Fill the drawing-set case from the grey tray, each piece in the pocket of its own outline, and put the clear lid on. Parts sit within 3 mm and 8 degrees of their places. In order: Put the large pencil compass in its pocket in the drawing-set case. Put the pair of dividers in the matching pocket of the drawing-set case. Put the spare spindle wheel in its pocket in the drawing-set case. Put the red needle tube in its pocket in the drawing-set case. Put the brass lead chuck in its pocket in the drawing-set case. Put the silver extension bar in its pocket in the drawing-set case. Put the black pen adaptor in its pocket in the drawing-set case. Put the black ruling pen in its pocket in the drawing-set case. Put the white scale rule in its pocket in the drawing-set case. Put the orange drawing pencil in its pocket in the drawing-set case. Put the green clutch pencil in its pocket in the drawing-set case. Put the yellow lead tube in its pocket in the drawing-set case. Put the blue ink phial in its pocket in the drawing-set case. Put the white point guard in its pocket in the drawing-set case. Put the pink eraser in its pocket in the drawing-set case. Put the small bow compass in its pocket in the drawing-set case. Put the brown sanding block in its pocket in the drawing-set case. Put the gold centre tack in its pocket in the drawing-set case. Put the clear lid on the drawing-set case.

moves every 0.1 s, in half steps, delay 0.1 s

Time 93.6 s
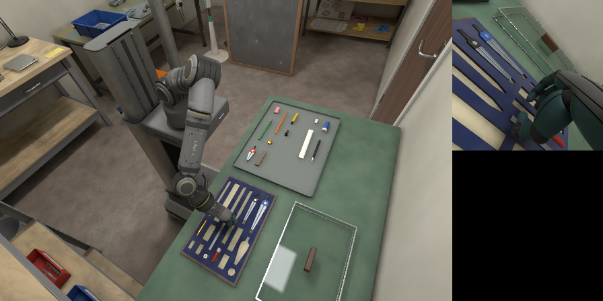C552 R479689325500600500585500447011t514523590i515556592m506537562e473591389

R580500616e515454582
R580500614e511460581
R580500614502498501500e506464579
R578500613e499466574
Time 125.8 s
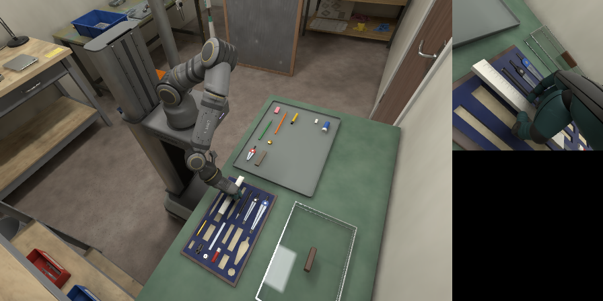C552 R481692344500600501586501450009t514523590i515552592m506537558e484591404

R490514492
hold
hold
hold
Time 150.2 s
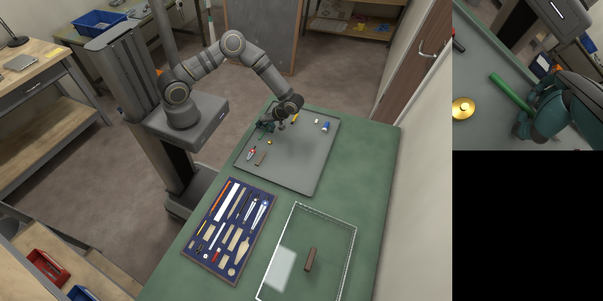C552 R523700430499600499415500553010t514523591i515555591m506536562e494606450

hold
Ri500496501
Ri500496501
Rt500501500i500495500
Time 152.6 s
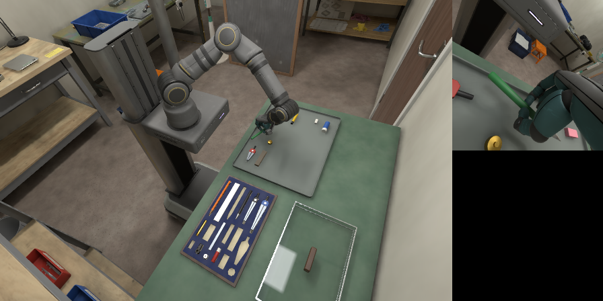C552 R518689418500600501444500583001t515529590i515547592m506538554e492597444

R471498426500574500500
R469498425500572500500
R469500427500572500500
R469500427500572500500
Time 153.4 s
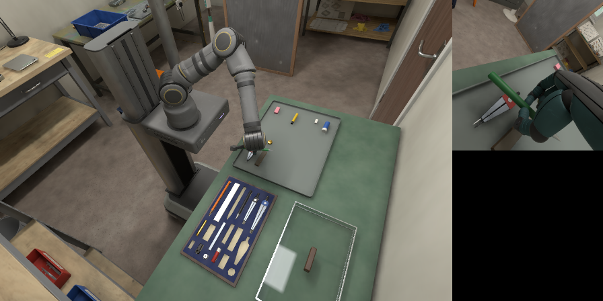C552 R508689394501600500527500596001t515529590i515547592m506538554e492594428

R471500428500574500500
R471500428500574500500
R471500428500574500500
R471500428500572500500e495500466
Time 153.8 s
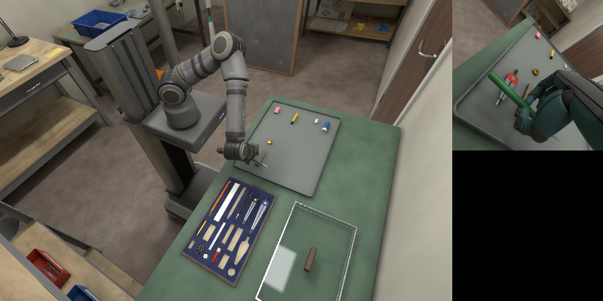C552 R504689382501600500565500576001t515529590i515547592m506538554e491593420

R471500428500572500500e496500471
R471500428498572499500e493500472
R469500427497572501500e492498476
R471498428500572500500e491498478
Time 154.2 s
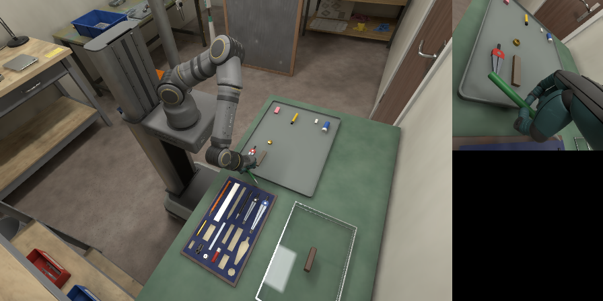C552 R499689371500600500588500547001t515529590i515547592m506538554e490593414

R470498430500572500500
R471498428500574500500
R471500428498574499500
R471500428498572499500
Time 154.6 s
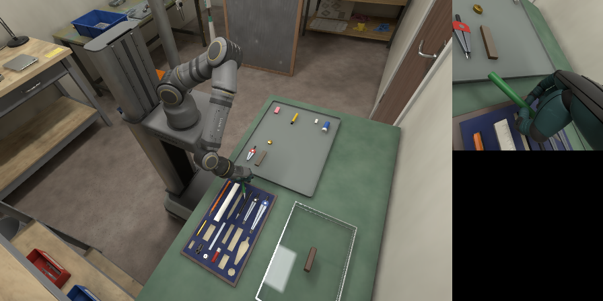C552 R493689357500600500600500500001t515529590i515547592m506538554e488592410

R472504430498570499500e501506490
R474510436500564500500
R480526450499552502500t500503500i501496498
R487538466499536502500
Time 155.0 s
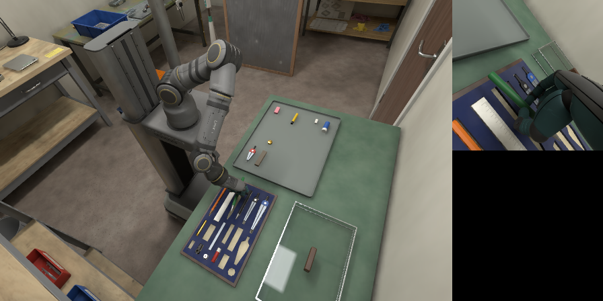C552 R489690346500600500592500460001t515529590i515547592m506538554e488593408

R493532483
hold
hold
R500500500500500500500
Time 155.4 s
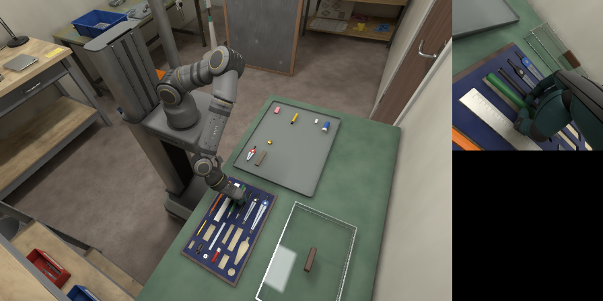C552 R487695342500600500586500450001t515528591i516547592m506538554e489596406

hold
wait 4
R501500503
hold
hold
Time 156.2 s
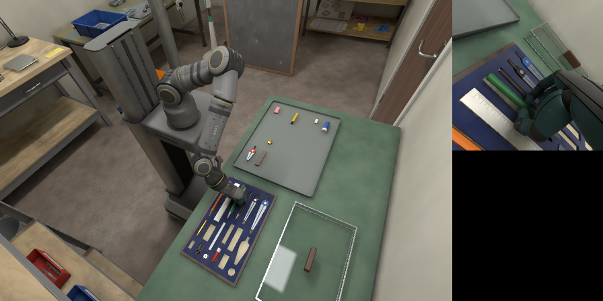C552 R487695343500600500586500450001t515528591i516547592m506538554e489596406

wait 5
R501502498500506500500
R501504496500512500500
R501508498500512500500
R501508498
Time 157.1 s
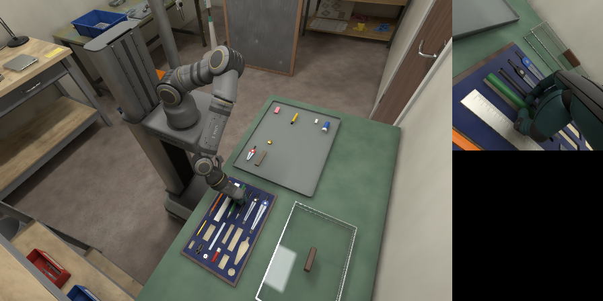C552 R488695343500600500585500447001t515528591i516547592m506538554e489596406

hold
R501504498i500498499
Rt500501500i500499500
Rt500499500i500501500
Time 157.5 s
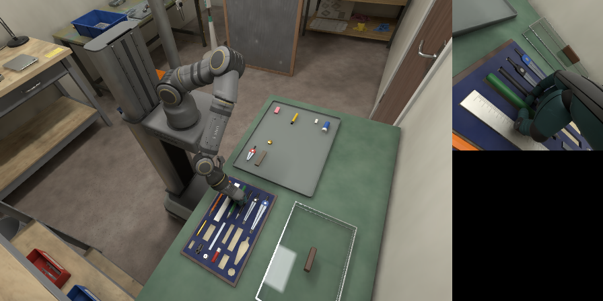C552 R488697342500600500583500445001t515528591i516547592m506538554e489597406

Rt500498500i500501500
Rt500498500i500502500
Rt500497500i500502500
Rt500496500i500506500m500500501
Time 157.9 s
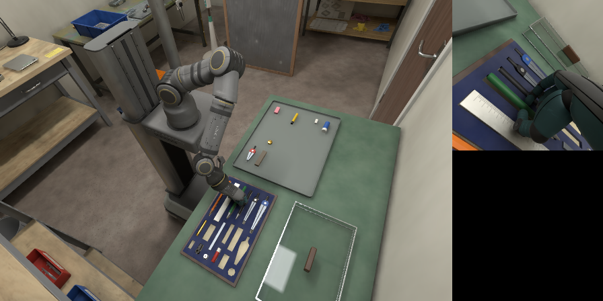C552 R488697342500600500583500445004t514526591i516548592m506538554e489597406

Rt500498499i499505499m500499504
Rt500500499m500500505
Ri499501500m500500505
Rm500500504
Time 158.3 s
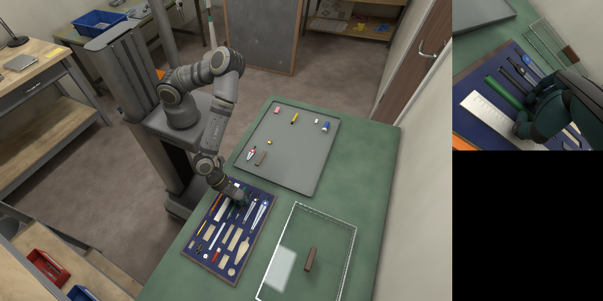C552 R488697342500600500583500445009t514524590i515554591m506537558e489597406

hold
hold
R498490499
R499480502501500498500
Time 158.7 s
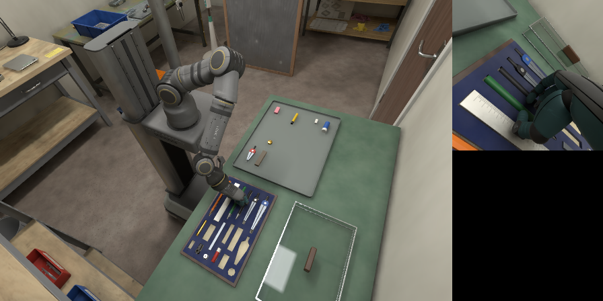C552 R488697342500600500583500445008t514524590i515554592m506537562e489597406

R507466511
R518462526t500498500i500502500e493468538
R537466551e494462564
R556476575e494462581
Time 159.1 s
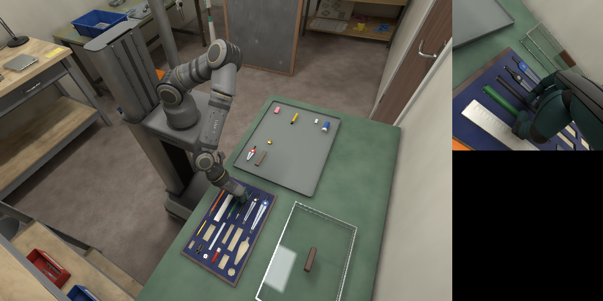C552 R489691345500600500583499445010t514524590i515555592m506537562e488593409

R569488597e490460594
R577494606e485464596
R579500611e479468594
R580500614500498500500e472472590
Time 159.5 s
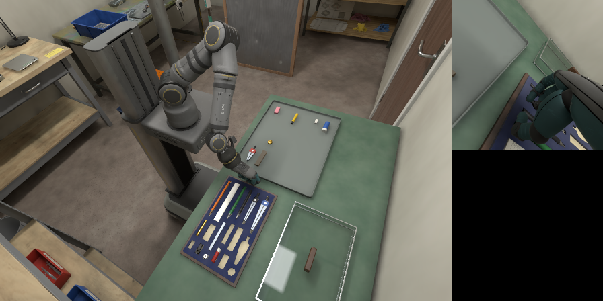C552 R501689361500600499583499445011t514523590i515556592m506537562e487586424

R580500614e470476585
R580500614e467482580
R579500611e467488573
R578500613e467492567
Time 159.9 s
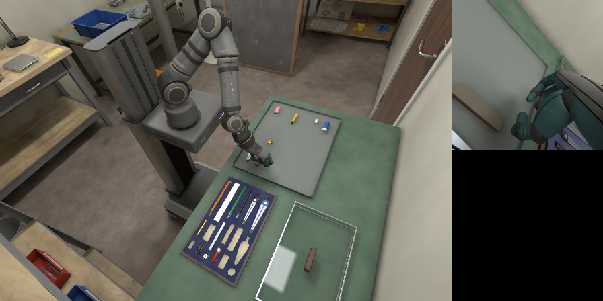C552 R515689380500600499584499445011t514523590i515556592m506537562e482582439

R579500611e471496562
R578500613e474500554
R581500612e478506549
R581500612502498501500e483508543
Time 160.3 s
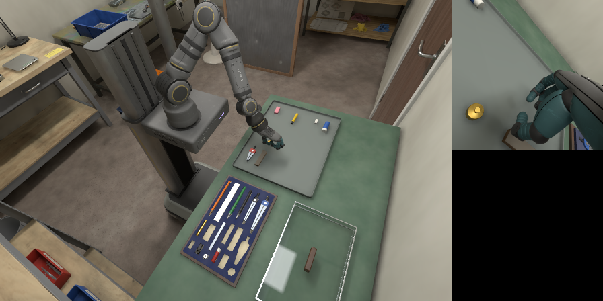C552 R526689397500600499584499445011t514523590i515556592m506537562e477581450

R581498612e489512536
R579498611e496514530
R579498611e501516526
R579502611e509522522
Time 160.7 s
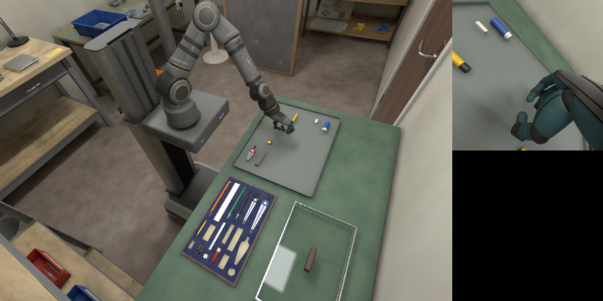C552 R542689419499600500584500446011t514523590i515556592m506537562e474583456

R576510608e517532523
R570522600500498500500e524542523
R555530577
R539534552
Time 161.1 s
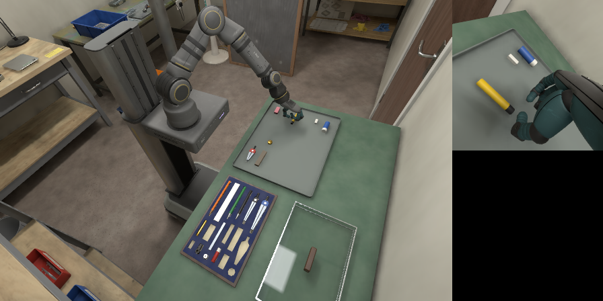C552 R555692438499600500584500446011t514523590i515556592m506537562e477588460

R518526526
hold
hold
hold
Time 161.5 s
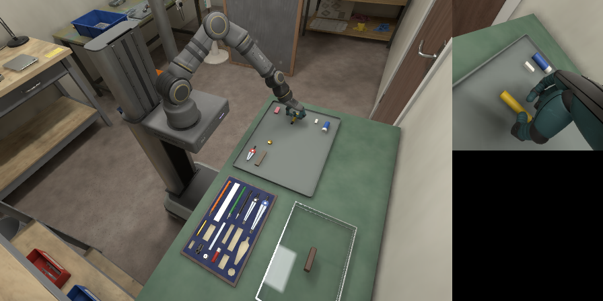C552 R558696443500600499584500446011t514523590i515556592m506537562e480593463

hold
hold
hold
R501498496
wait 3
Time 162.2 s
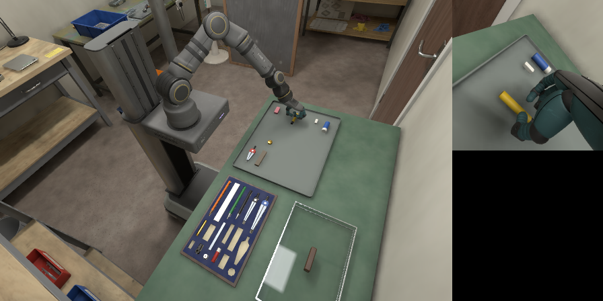C552 R558696442500600500585500447011t514523590i515556592m506537562e480593463

R499502496
R499508496503500499500
R500514494
R499518496
R499518497500500500500
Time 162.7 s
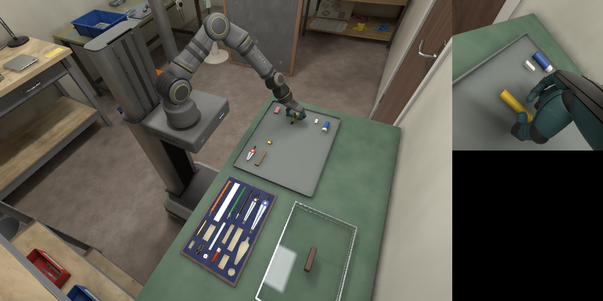C552 R558697442500600500585500447011t514523590i515556592m506537562e480594463

R499516497
hold
hold
R501500498
